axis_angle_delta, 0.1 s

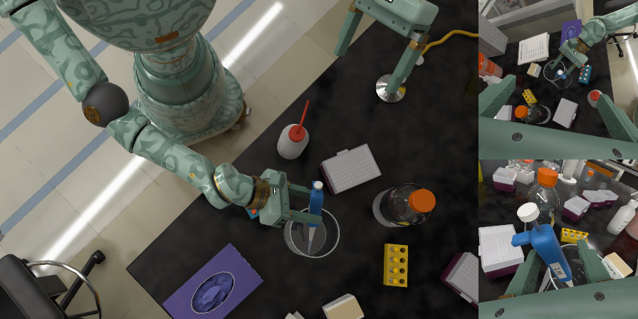R 654 160 193, 49 79 -37, 84 -31 45, 50. L 483 273 486, 52 -52 -68, -85 -23 -48, 110. Camera 671 -20 1174, -17 7 -98, 36 93 0

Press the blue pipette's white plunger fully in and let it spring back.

right position: -0.5 -0.9 0.4
left position: 0.0 0.0 0.0; rotation: -0.08 0.85 0.52 0.1
